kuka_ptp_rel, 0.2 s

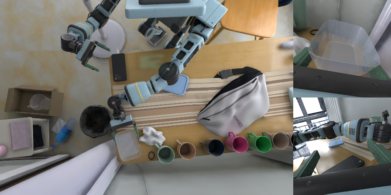R joints 96 10 -14 79 113 -86 128, 612 -44 862, -21 98 6, 98 21 -1, 110. L joints 136 8 -106 39 26 -84 -83, 851 311 783, 55 81 -21, 83 -56 0, 104. Torso joints 131. Camera 732 340 1861, -11 -8 -99, -63 78 0

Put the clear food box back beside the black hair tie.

L: PTP_REL {A1 0.08, A2 0.06, A3 0.01, A4 0.14, A5 -0.05, A6 -0.07, A7 0.07}
L: GRIP(110.0)
